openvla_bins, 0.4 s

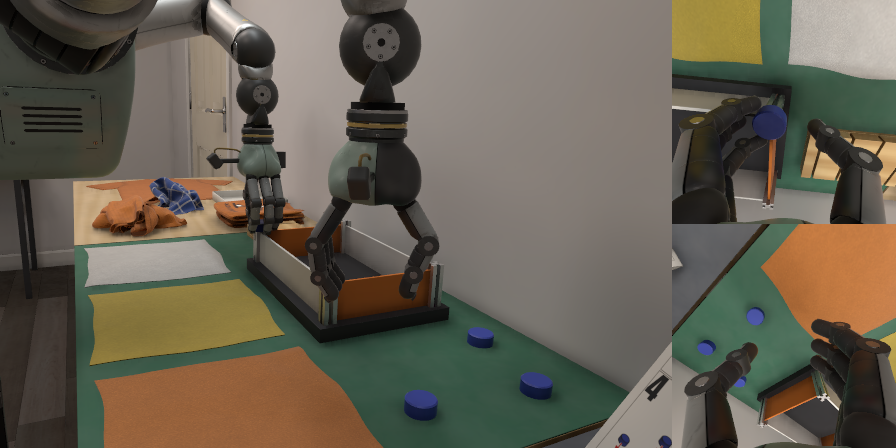R 36 59 549, -2 97 23, -99 -6 15, 59, tips 0 -39 145, 23 38 147, 0 38 147, -23 38 147. L -148 -6 1003, -2 98 18, -45 -17 88, 68, tips 0 36 144, 23 -32 145, 0 -50 146, -23 -25 144. Base. Camera 330, 4 -97 -23

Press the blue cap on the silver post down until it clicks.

129 129 127 128 128 128 119 128 128 128 128 128 128 128 128 128 128 128 128 129 128 127 128 128 128 130 128 128 128 128 136 130 128 133 128 128 138 130 128 128 128
